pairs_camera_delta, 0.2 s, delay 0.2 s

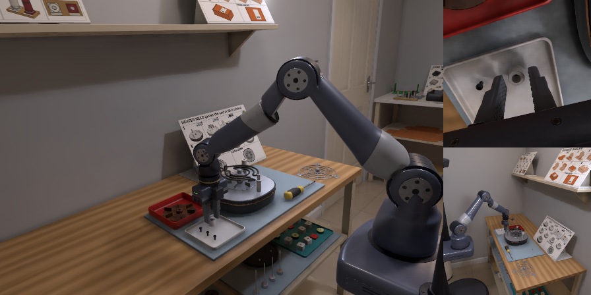R -31 222 1013, 5 95 32, 71 -26 65, 30. Base. Camera 571, -5 -95 -31

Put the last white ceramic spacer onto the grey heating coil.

position x=+0 y=+8 z=+3 rotation rx=+0.0 ry=+0.0 rz=+0.1 | base forward=+0 left=+0 turn_left=+0.0
